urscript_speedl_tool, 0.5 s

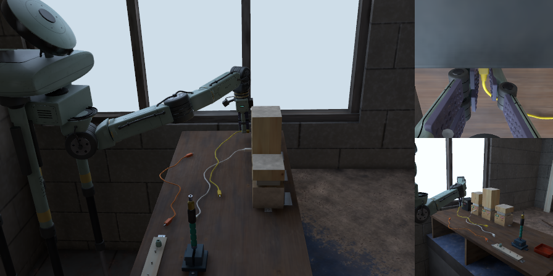R 130 708 1665, 6 100 -1, -9 0 -100, 11. Base. Camera 768, -2 41 91, 100 5 0

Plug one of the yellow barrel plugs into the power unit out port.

speedl(in_tool([0.030, 0.000, 0.002, 0.00, 0.04, 0.00]), a=5)
rq_move(254)
set_base([-0.001, 0.000, 0.000])
